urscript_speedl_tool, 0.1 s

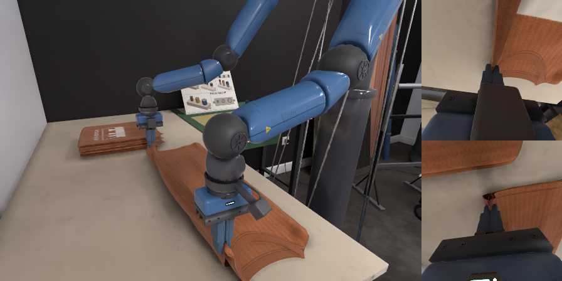R -241 356 915, -1 100 0, 90 1 44, 4. L 22 356 375, -1 100 -1, 90 1 44, 5. Base. Camera 1214, 0 35 94, 100 0 0

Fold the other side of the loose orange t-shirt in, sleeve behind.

speedl(in_tool([-0.007, -0.026, 0.041, 0.00, 0.00, 0.00]), a=5) # right
rq_move(252) # right
speedl(in_tool([0.003, -0.031, 0.034, -0.09, -0.04, 0.00]), a=5) # left
rq_move(237) # left
set_base([0.000, 0.000, 0.00])
